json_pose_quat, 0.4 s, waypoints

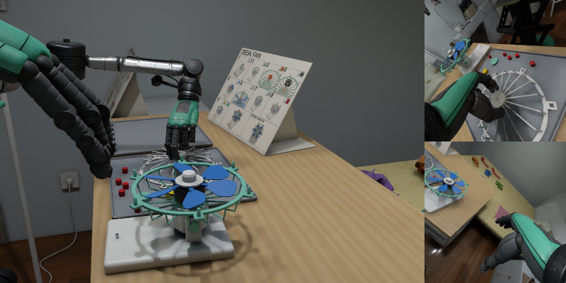R 420 -239 322, 0 0 -100, 91 42 0, 96, tips 15 -12 123, 21 106 124, 4 106 125, -13 107 122, -28 104 102. L 464 462 57, -1 1 -100, 22 98 0, 44, tips 15 -17 124, 23 -76 125, 7 -76 125, -10 -40 66, -21 -39 60. Base. Camera 574 -510 442, -2 94 -34, 100 2 -1
{"right": {"position": [0.420, -0.239, 0.322], "rotation": [0.001, 0.541, 0.841, -0.001], "gripper": 0.096, "thumb": [0.015, -0.012, 0.123], "index": [0.021, 0.106, 0.124], "middle": [0.004, 0.106, 0.125], "ring": [-0.013, 0.107, 0.122], "little": [-0.028, 0.104, 0.102]}, "left": {"position": [0.464, 0.462, 0.057], "rotation": [0.006, -0.111, -0.994, -0.002], "gripper": 0.044, "thumb": [0.015, -0.017, 0.124], "index": [0.023, -0.076, 0.125], "middle": [0.007, -0.076, 0.125], "ring": [-0.010, -0.040, 0.066], "little": [-0.021, -0.039, 0.060]}, "base": [0.000, 0.000, 0.000]}

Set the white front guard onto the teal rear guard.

{"right": {"position": [0.420, -0.240, 0.321], "rotation": [-0.005, 0.538, 0.843, 0.001]}, "left": {"position": [0.464, 0.462, 0.058], "rotation": [0.002, -0.111, -0.994, 0.000], "gripper": 0.033, "thumb": [0.015, -0.021, 0.124], "index": [0.023, -0.068, 0.125], "middle": [0.007, -0.069, 0.125], "ring": [-0.010, -0.040, 0.067]}, "base": [0.000, 0.001, 0.000]}
